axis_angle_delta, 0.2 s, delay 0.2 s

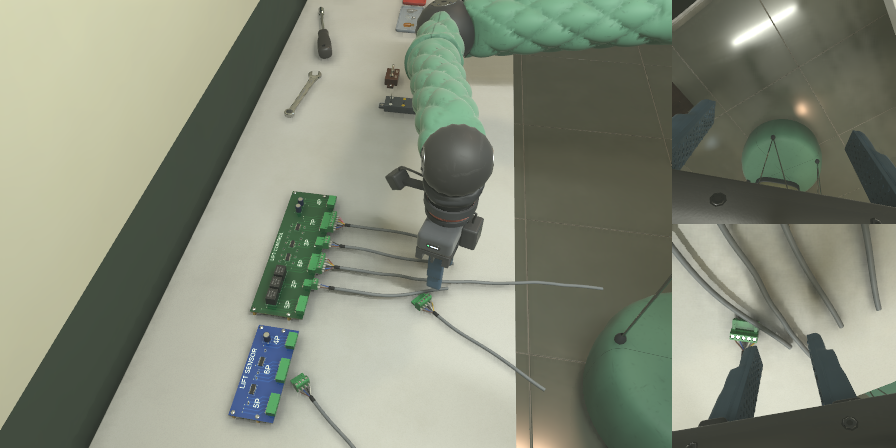R 738 -276 850, 0 1 -100, -87 -49 0, 39. L 733 155 993, 0 0 -100, 0 -100 0, 110. Camera 1154 99 1532, -36 -58 -73, -83 55 -2

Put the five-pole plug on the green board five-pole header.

right position: 2.4 1.5 0.2; rotation: -0.02 -0.01 -1.00 16.6
left position: 0.0 0.0 0.0; rotation: 0.34 0.70 -0.64 0.1
